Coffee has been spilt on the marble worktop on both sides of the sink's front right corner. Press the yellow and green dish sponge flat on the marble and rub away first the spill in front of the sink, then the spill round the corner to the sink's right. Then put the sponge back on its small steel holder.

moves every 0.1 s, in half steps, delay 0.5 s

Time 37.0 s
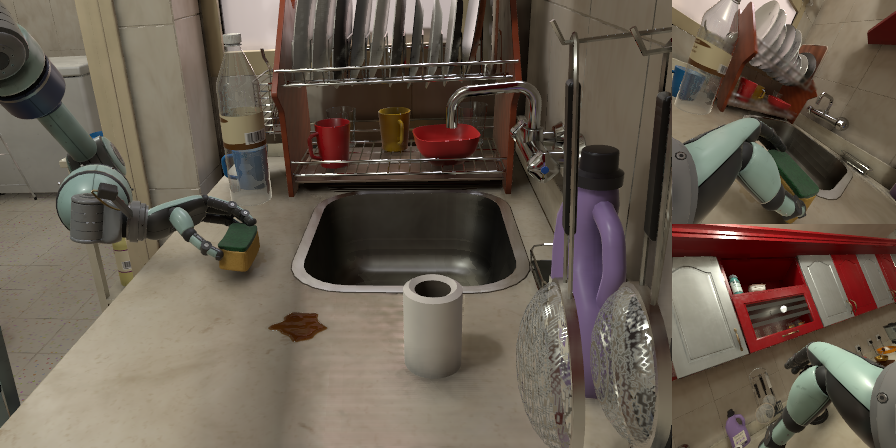C523 R359484374586540532548458423096t515488623i521606624m504606625r487607622e271542345 L455598471580544460448519417074t516497625i521410626m504406625r487411621e375588549

L500498500500502500500
hold
hold
hold
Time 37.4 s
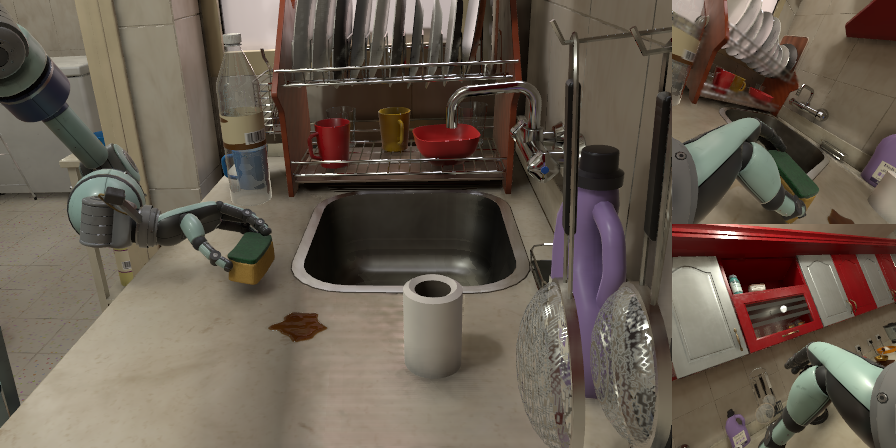C523 R359484374586540532548458423096t515488623i521606624m504606625r487607622e271542345 L459598463577544454442519421074t516497625i521410626m504406625r487411621e382590544

L499500503
L499502503
hold
hold
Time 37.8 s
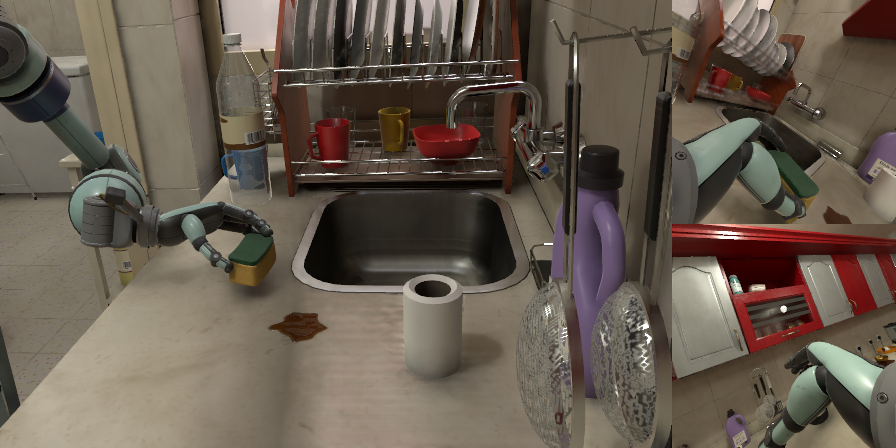C523 R359484374586540532548458423096t515488623i521606624m504606625r487607622e271542345 L459598462577544454442519421074t516497625i521410626m504406625r487411621e382589544

hold
L504500494500502500500
L509500482500506500500
L520500463500512500500e539510465
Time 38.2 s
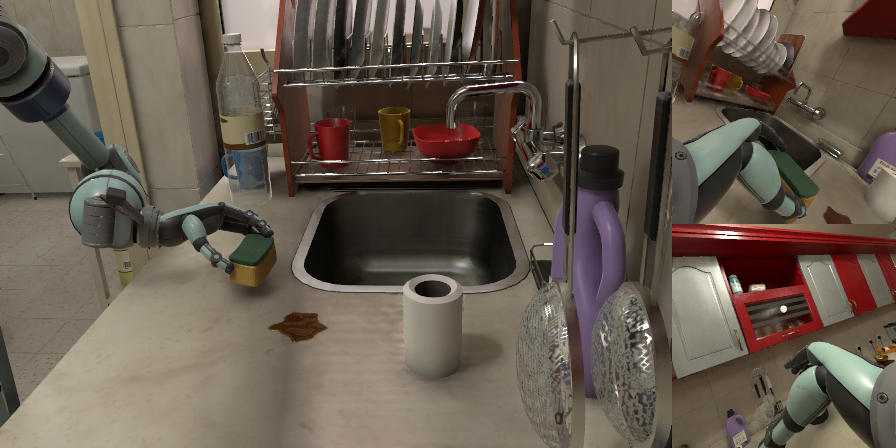C523 R359484374586540532548458423096t515488623i521606624m504606625r487607622e271542345 L460598462577544454442519421074t516497625i521410626m504406625r487411621e382589544

L530500447500518500500e550508457
L539500434500522500500e557508449
L541502426498524501500e559506444
L543502421498524501500e559504439
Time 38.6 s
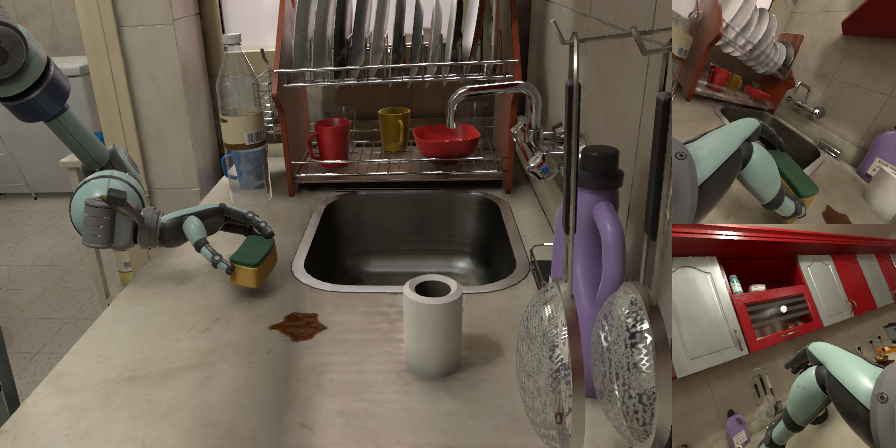C523 R359484374586540532548458423096t515488623i521606624m504606625r487607622e271542345 L460598460576544452440519422074t516497625i521410626m504406625r487411621e383590543

L543500421500524500500e558502438
L543500421500524500500e558500438
L543502425500524500500e555498439
L534514438500520500500e541498444
